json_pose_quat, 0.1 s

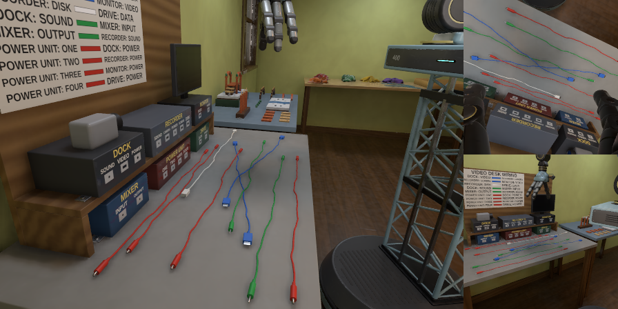R 626 -2 429, 0 0 -100, 0 100 0, 152, tips 0 -93 176, 30 123 158, 0 90 178, -30 123 158. Camera 847 884 421, -12 -93 -35, -99 12 2
{"arm": {"position": [0.626, -0.002, 0.429], "rotation": [0.000, 0.000, -1.000, -0.001], "gripper": 0.152, "thumb": [0.000, -0.093, 0.176], "index": [0.030, 0.123, 0.158], "middle": [0.000, 0.090, 0.178], "ring": [-0.030, 0.123, 0.158]}}

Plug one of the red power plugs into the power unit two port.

{"arm": {"position": [0.626, -0.002, 0.428], "thumb": [0.000, -0.091, 0.176], "index": [0.030, 0.124, 0.157], "middle": [0.000, 0.089, 0.178], "ring": [-0.030, 0.124, 0.157]}}
